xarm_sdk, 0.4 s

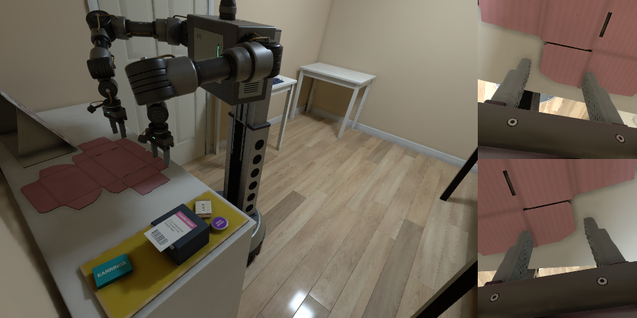R 460 -227 844, -1 6 -100, 29 -96 -6, 60. L 375 57 845, 1 -6 -100, 28 -96 6, 60. Base. Camera 639 868 1407, -53 -64 -55, -80 59 9
right.set_servo_cartesian([460.2, -227.4, 844.5, -176.5, -0.2, 16.8])
right.set_gripper_position(467)
left.set_servo_cartesian([375.3, 57.2, 845.2, 176.7, 0.2, 16.6])
left.set_gripper_position(466)
base.move(0.0, 0.0, 0.0)

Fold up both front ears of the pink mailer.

right.set_servo_cartesian([460.0, -226.6, 820.0, -176.5, -0.2, 16.9])
left.set_servo_cartesian([375.9, 55.3, 820.9, 176.7, 0.2, 16.6])
